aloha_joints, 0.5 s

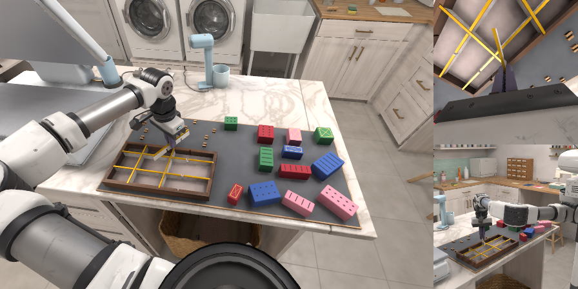R joints -82 99 92 108 83 86 6, 665 226 951, 1 1 -100, 53 85 1, 3. Torso joints 661. Base. Head 9 49. Camera 247 12 1450, 65 10 -75, 15 -99 0
[-1.432, 1.722, 1.597, 1.885, 1.446, 1.496, 0.107, 0.03, 0.661, 0.000, 0.000, 0.000, 0.150, 0.849]

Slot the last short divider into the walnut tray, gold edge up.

[-1.540, 1.767, 1.596, 2.182, 1.427, 1.440, -0.605, 0.00, 0.661, 0.000, 0.000, 0.000, 0.150, 0.849]
